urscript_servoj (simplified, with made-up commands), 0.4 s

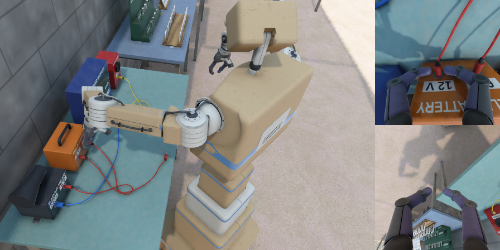R joints 117 47 -114 126 -77 -3 95, 376 -320 203, 23 -8 -97, 32 95 0, 23, tips 0 -20 146, 0 19 147. L joints 86 32 -112 61 -61 -4 67, 513 390 48, 18 13 -98, -59 81 0, 23, tips 0 20 130, 0 -19 130. Torso joints 562. Base. Camera -320 732 1037, 44 -55 -71, -72 -69 8
right: servoj([2.0440, 0.8233, -1.9923, 2.2028, -1.3495, -0.0437, 1.6616])
right: rq_move(209)
right: set_thumb([0.000, -0.020, 0.146])
right: set_index([0.000, 0.019, 0.147])
left: servoj([1.4980, 0.5643, -1.9541, 1.0605, -1.0733, -0.0656, 1.1676])
left: rq_move(209)
left: set_thumb([0.000, 0.020, 0.130])
left: set_index([0.000, -0.019, 0.130])
set_torso([0.562])
set_base([0.000, 0.000, 0.0000])

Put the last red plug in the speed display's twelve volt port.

right: servoj([2.0548, 0.8244, -1.9879, 2.2057, -1.3555, -0.0323, 1.6632])
left: servoj([1.6051, 0.6705, -1.9331, 1.3885, -1.1669, -0.1227, 1.2633])
set_torso([0.558])
set_base([0.000, 0.000, -0.0001])
